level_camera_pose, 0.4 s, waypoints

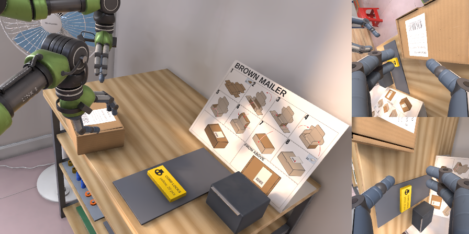R -123 495 680, 47 73 50, 50 -68 54, 49, tips 0 -34 146, 12 33 147, -12 32 147. L -171 473 893, 9 70 -71, -9 72 69, 50, tips 0 34 145, 12 -32 146, -12 -33 147. Base. Camera 1433, 9 56 83, 99 -15 0
R469624420547573550550432554049t500500500i500500500m500500500 L457618473509570429491572569050t500500500i500500500m500500500 B500500500

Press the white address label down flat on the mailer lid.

done
